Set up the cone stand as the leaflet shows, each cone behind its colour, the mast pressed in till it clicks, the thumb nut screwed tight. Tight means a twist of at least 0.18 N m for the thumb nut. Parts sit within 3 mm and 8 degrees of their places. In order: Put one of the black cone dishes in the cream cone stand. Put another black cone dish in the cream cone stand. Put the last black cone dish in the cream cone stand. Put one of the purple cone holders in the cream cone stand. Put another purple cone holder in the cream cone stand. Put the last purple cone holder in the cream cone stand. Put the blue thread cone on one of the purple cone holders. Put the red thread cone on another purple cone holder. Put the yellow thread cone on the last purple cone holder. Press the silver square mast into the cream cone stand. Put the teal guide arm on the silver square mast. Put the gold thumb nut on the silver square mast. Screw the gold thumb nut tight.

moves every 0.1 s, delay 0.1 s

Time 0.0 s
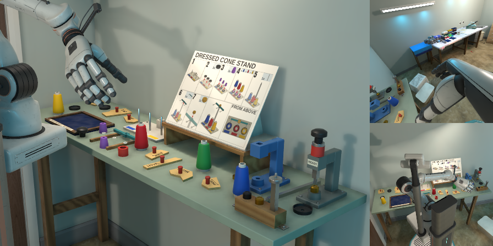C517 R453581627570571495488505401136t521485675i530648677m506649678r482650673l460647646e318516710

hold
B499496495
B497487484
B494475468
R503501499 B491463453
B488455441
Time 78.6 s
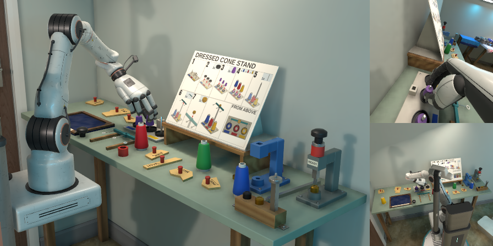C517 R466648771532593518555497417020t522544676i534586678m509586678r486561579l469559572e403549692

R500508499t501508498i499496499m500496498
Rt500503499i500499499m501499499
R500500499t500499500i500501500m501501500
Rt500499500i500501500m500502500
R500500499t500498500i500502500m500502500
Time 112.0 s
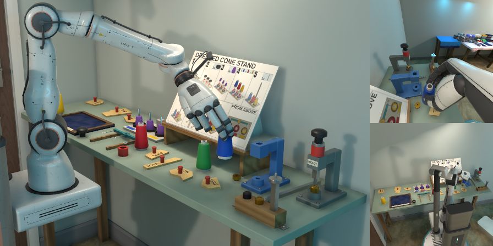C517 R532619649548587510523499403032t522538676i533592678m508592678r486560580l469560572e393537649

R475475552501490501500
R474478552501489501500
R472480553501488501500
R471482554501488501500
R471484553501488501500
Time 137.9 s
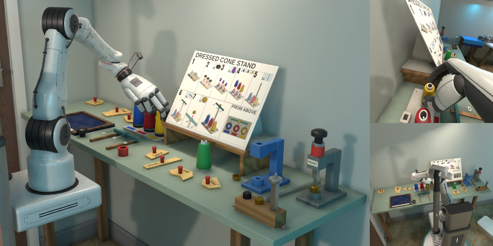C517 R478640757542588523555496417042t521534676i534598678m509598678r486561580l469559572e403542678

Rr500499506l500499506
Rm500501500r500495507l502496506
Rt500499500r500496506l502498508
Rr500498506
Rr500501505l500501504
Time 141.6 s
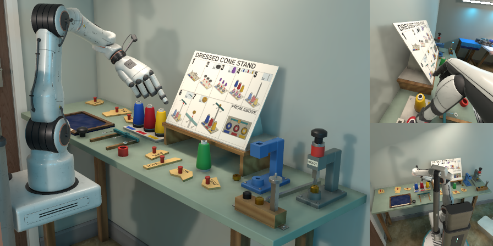C517 R474621749541588523555496416089t522490676i522639679m509562606r486557594l470556585e398538664

R521496462501502502500t500512500i500495498
R524497458501502502500t500513500i500494499
R525498454500502502500t500513500i500489500
R524498455500502502500t500512500i500488500
R525499454500502502500t500509498i500488500
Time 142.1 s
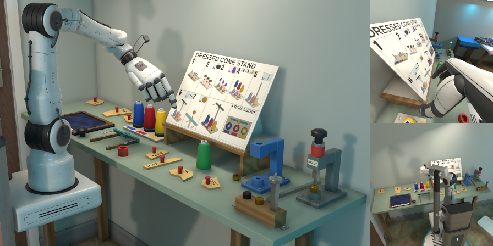C517 R486620729539589523553499415061t522512677i522626678m509562606r486557594l470556585e395537651

R525500453500501501500t500509493i500488494
R524502453500500501500t500509486i500488488
R523502454500500501500t500507486i501488480
R523503454500500500500t500503492i502490485
R524505453501499500500t502506491i502490491
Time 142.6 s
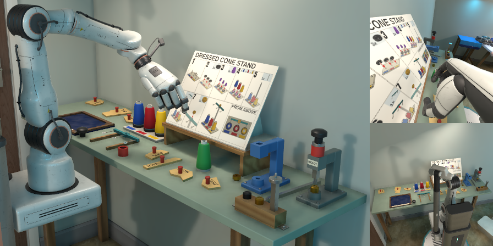C517 R499621705535590525553503415034t522528663i522604665m509562606r486557594l470556585e387537642

R523506453501498500500t502511493i501491498
R523507453500498500500t500501498i500499499
R522508454500498500500t500502499i501497499m500500498r500500498l501500498
R522508454501497500500t500499499i500497500m500501500r499500500l501500500
R522509452501497500500t501507498m500500501
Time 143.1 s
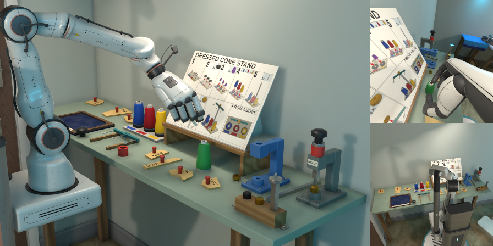C517 R513625678532590530557506418022t523534656i524594656m509562604r486557593l470556584e379538643

R522509452501497499500t500502499i500496500m500500501r500500501
R522509453500497499500t500505498i501493498m500500497r500501497l500500497
R522509453500497500500t500503500i500500501m500501500r501500500l500499500
R523510454500497500500t500503499i500499499m500501500r500500499l500500499
R525510454500498501500t501502501i500503501m500500502r500500502l500500502
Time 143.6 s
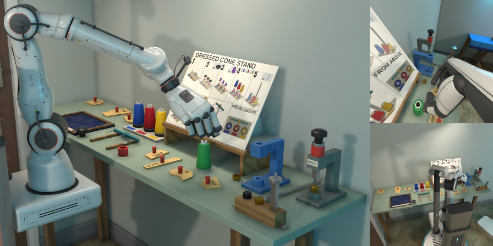C517 R523629656529590534563509423013t524540654i525588656m509562603r486557592l470556583e383538648

R526510455499498502500
R527512457498498504500
R529513459497499505500
R531514460496500507500
R533515463495501509500
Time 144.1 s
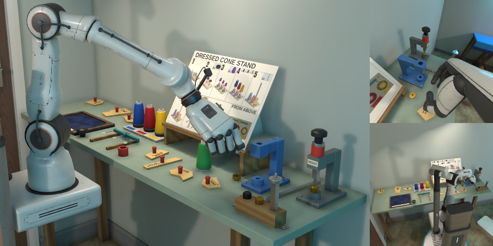C517 R537636632521591534566513426013t525542655i525591657m509562605r486557594l469556585e403537647

R535516466494501510500
R536517470492502512500
R535517473491502513500
R532516479491502512500
R527514484492502510500
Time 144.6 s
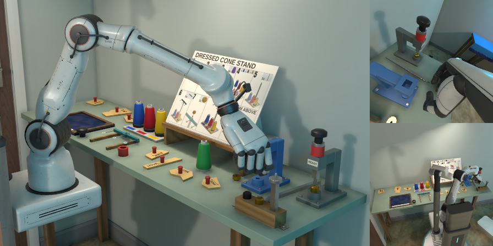C517 R556645613499597523561519423013t525542655i525591657m509562605r486557594l469556585e438549640

R520510490494502508500
R513506494496501505500
R506502497497501502500
hold
hold
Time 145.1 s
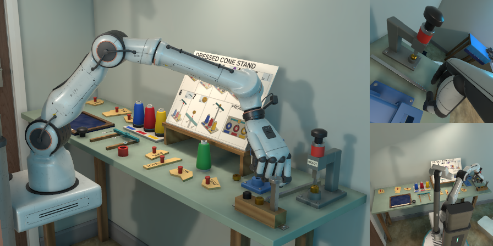C517 R564650608488598516557520420013t525542655i525591657m509562605r486557594l469556585e449556639

hold
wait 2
R499499501
R498499502
hold
hold
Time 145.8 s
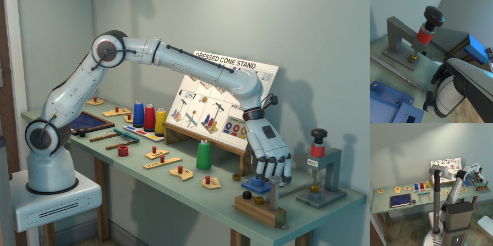C517 R563650608489598515556519420013t525542655i525591657m509562605r486557594l469556585e449556639

hold
R501506501
R503513501501500500500
R503514502
R502510501
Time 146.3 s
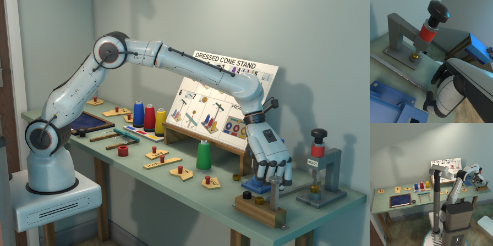C517 R564653609489598516557520420013t525542655i525591657m509562605r486557594l469556585e450557639

R503511502
R504513503
R502509503
hold
hold
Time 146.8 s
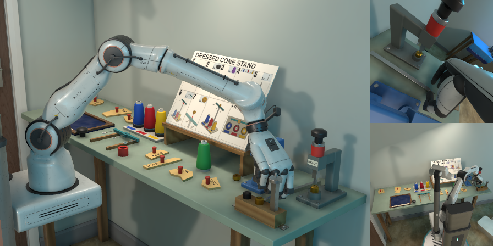C517 R566659610489598516556520420013t525542655i525591657m509562605r486557594l469556585e453560639

hold
hold
R499500500
R499502500
R500504501499500500500
R500504501
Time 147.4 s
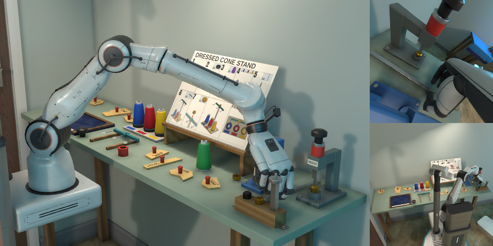C517 R566660610489598516556519420013t525542655i525591657m509562605r486557594l469556585e453560639

R499504501
R498504500
R499505500
R499505500
R499505500
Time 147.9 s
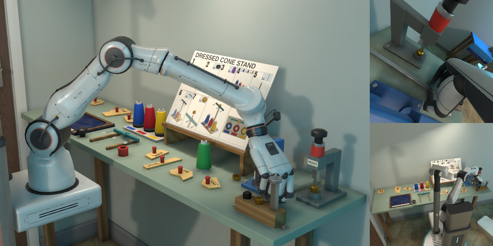C517 R567663610489598515556519420013t525542655i525591657m509562605r486557594l469556585e454561639

R499504500
R498504500
R498504501
R499498501i499501500
R499498501
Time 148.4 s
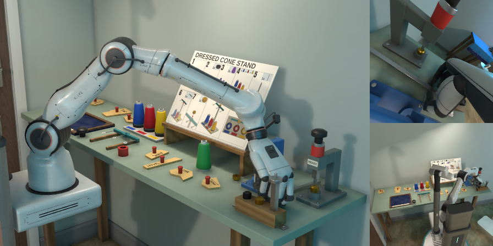C517 R567665610489598515557519420013t525542655i525591656m509562605r486557594l469556585e454561639

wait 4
Rt500503500i500498500
R498499500t500505500i501495500
hold
Rt500503500i501495500
Ri500495500
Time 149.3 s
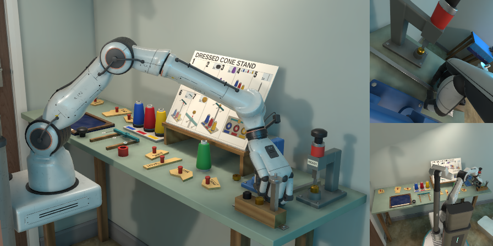C517 R567665610489598515556519420007t525546655i525588656m509562605r486557594l469556585e454561639

Rt500502500i500495500
Rt499503500i500495500
Rt500503500i501495500
Rt500504500i501495500
Rt500504500i500495500
